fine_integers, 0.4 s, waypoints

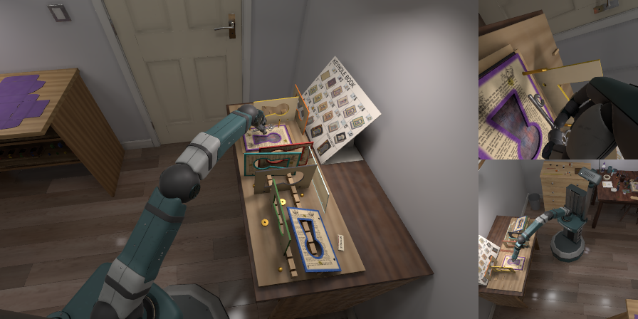R 855 -39 97, 28 -42 -86, 86 51 2, 0, tips 18 35 106, 19 55 107, 7 44 64. Base. Camera 138 -298 811, 56 31 -77, 47 -89 -2
85452,-3921,9677,13152,23059,-3245,0,1808,3514,10633,1882,5486,10731,658,4441,6375,0,0,0

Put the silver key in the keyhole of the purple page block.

87725,-5361,10898,11609,22579,-3799,0,1864,4165,10327,1980,4784,10320,657,4542,6286,0,0,-2
